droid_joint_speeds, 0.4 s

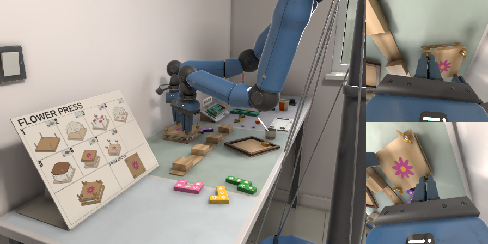R joints -19 35 56 8 -94 126, 587 -14 63, -9 11 -99, 95 -29 -12, 9. L joints -14 8 97 5 -98 -92, 492 91 62, 10 -11 -99, 95 -29 12, 9. Torso joints 749. Base. Camera -58 1202 443, 44 -86 -27, -89 -45 -2

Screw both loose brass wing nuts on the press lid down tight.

[0.00, -0.01, 0.12, 0.00, -0.12, -1.11, 0.79, 0.00, 0.02, 0.09, -0.01, -0.11, 1.13, 0.82, 0.000, 0.000, 0.000, 0.000]
